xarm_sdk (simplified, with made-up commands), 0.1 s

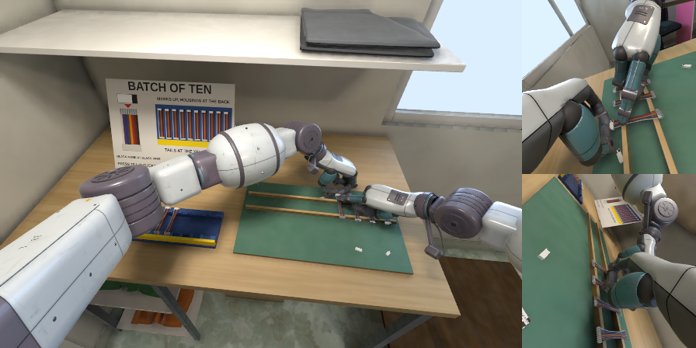R 656 -318 19, 46 0 -89, 49 83 26, 0, tips 44 96 117, 42 136 149, 8 49 80. L 719 -243 7, -12 -8 -99, -18 98 -6, 0, tips 23 -50 132, 28 -65 135, 9 -56 79. Base. Head 0 46. Camera 200 0 631, 70 0 -71, 0 -100 0
right.set_servo_cartesian([656.1, -317.9, 18.6, 163.8, 22.2, 143.0])
right.set_gripper_position(0)
right.move_thumb(44.5, 95.8, 117.1)
right.move_index(41.9, 135.6, 149.2)
right.move_middle(7.7, 49.4, 80.4)
left.set_servo_cartesian([718.8, -243.4, 7.2, -176.5, -7.5, -170.0])
left.set_gripper_position(0)
left.move_thumb(22.8, -50.1, 132.1)
left.move_index(27.8, -64.8, 135.3)
left.move_middle(9.0, -55.7, 79.2)
base.move(0.0, 0.0, 0.0)
head.move(-0.1, 45.7)

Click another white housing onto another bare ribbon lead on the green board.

right.set_servo_cartesian([659.4, -320.3, 0.3, 169.2, 22.9, 144.4])
right.move_thumb(44.5, 96.3, 117.6)
right.move_index(41.9, 124.6, 153.2)
right.move_middle(7.7, 49.4, 80.3)
left.set_servo_cartesian([714.8, -245.4, 3.1, -176.6, -7.5, -170.2])
left.set_gripper_position(4)
left.move_thumb(25.2, -54.3, 129.8)
left.move_index(29.0, -57.9, 131.6)
left.move_middle(9.0, -55.9, 79.0)
